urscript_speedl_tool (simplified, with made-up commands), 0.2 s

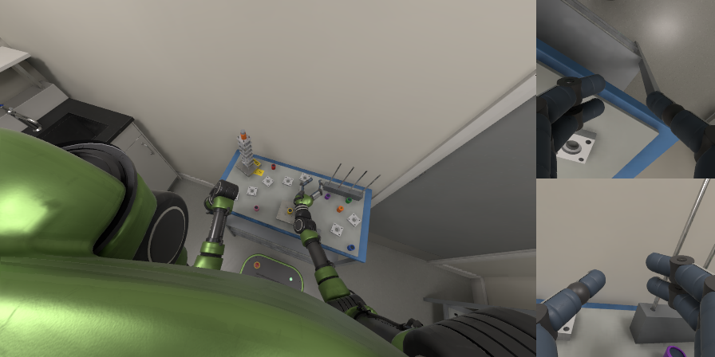R 235 787 423, 56 -11 82, 74 -37 -56, 35, tips 0 -26 145, 12 26 147, -12 26 147. L -231 852 287, 0 100 0, -99 0 -17, 35, tips 0 27 145, 12 -25 147, -12 -25 147. Base. Camera 910, 0 87 49, 100 0 0

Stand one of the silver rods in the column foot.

right: speedl(in_tool([-0.070, 0.065, 0.042, -0.60, -0.35, 0.70]), a=5)
right: rq_move(185)
right: set_thumb([0.000, 0.000, 0.000])
right: set_index([0.000, 0.000, 0.000])
right: set_middle([0.000, 0.000, 0.000])
left: speedl(in_tool([0.000, 0.000, 0.000, 0.00, 0.00, 0.00]), a=5)
left: rq_move(183)
left: set_thumb([0.000, 0.000, 0.000])
left: set_index([0.000, 0.000, 0.000])
left: set_middle([0.000, 0.000, 0.000])
set_base([0.000, 0.000, 0.00])
